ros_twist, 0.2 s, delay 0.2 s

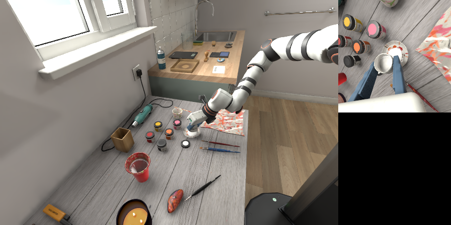R 327 -489 808, 32 -38 -87, -94 -25 -23, 42. Camera 632 22 1345, -25 -76 -60, -92 38 -9

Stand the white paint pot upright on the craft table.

twist: {linear: {x: -0.005, y: -0.006, z: 0.011}, angular: {x: -0.24, y: 0.02, z: 0.31}}
gripper: {position: 0.037}
